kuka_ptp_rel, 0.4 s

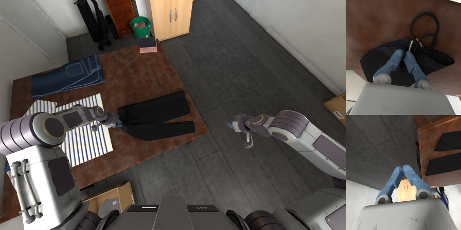R joints 112 69 70 120 70 3 -60, 384 -291 775, 32 12 -94, -33 94 0, 0. L joints 116 20 -11 87 -16 -31 -87, 417 320 661, 2 -23 -97, 95 31 -6, 2. Torso joints 307. Base. Head 0 69. Camera 216 0 1324, 36 0 -93, 0 -100 0

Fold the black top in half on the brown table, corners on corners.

R: PTP_REL {A1 -0.02, A2 -0.07, A3 0.01, A4 0.00, A5 -0.03, A6 0.01, A7 0.07}
L: PTP_REL {A1 0.01, A2 0.03, A3 -0.03, A4 -0.06, A5 -0.01, A6 -0.05, A7 -0.02}
L: GRIP(0.0)
